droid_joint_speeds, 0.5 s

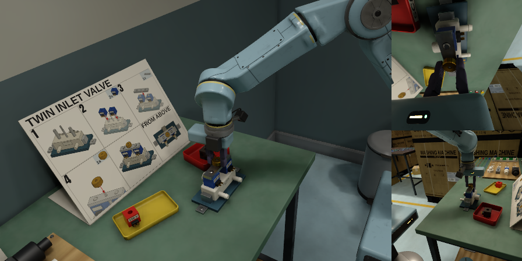R joints -23 30 11 93 -24 68 -80, 515 269 100, 0 1 -100, -99 -11 0, 25. Torso joints 446. Base. Camera 160 803 603, 53 -66 -53, -82 -57 -11

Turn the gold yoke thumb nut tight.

[-0.40, 0.05, -0.55, -0.10, 0.30, 0.06, 1.82, 0.77, 0.000, 0.000, 0.000, 0.000]
